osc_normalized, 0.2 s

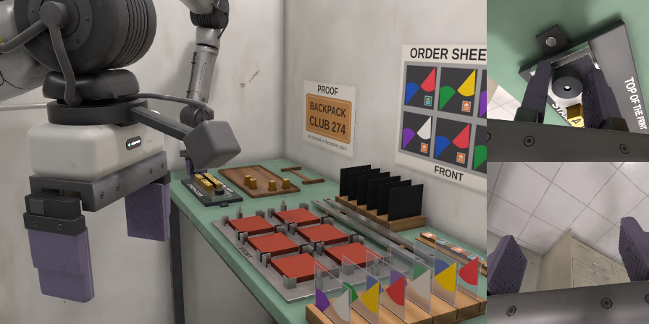R 410 -485 1169, 0 0 -100, 0 -100 0, 94. L -25 545 921, 0 0 -100, 100 9 0, 34. Base. Camera 626 -766 1326, -34 91 -25, 94 35 -2

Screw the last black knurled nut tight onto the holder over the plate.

[0.000, 0.000, 0.000, 0.000, 0.000, 0.000, -1.00, 0.000, 0.000, 0.000, 0.000, 0.000, 0.661, 0.27, 0.000, 0.000, 0.000]
